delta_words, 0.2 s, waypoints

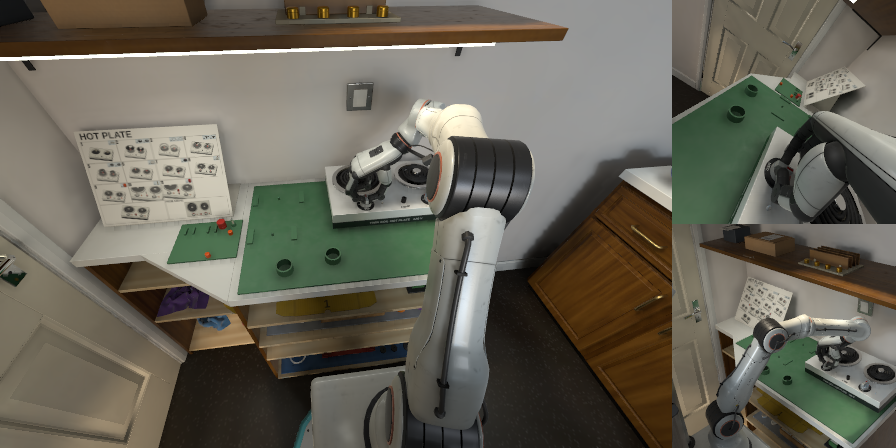R 91 539 622, -4 100 -3, -100 -5 -7, 0, tips 24 50 154, 26 76 156, 9 64 89, -14 61 80, -31 60 72. Base. Head -7 46. Camera 631, 0 72 70, 100 0 0

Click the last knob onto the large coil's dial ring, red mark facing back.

R up 3 tipaway 0 open 1t501510496i501491496m500500500r499500499l501500500 B500500500
